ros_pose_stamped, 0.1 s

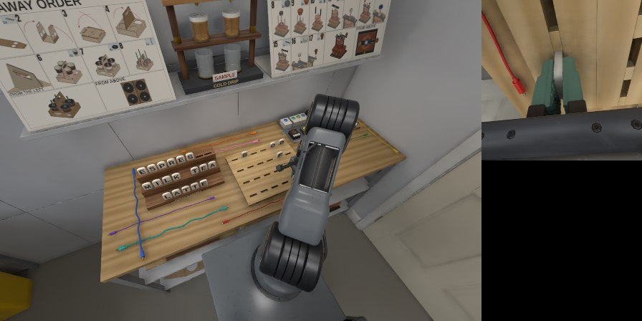R 377 -301 42, 0 0 -100, 100 1 0, 7. Base. Camera 10 137 804, 57 -24 -79, -38 -92 0
pose: {position: {x: 0.3768, y: -0.3008, z: 0.0423}, orientation: {x: 0.703, y: 0.712, z: 0.001, w: 0.001}}
gripper: {position: 0.0073}
base: {forward: 0.0000, left: 0.0000, turn_left: 0.000}

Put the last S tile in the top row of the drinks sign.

pose: {position: {x: 0.3770, y: -0.3004, z: 0.0492}, orientation: {x: 0.703, y: 0.712, z: 0.001, w: 0.001}}
gripper: {position: 0.0003}
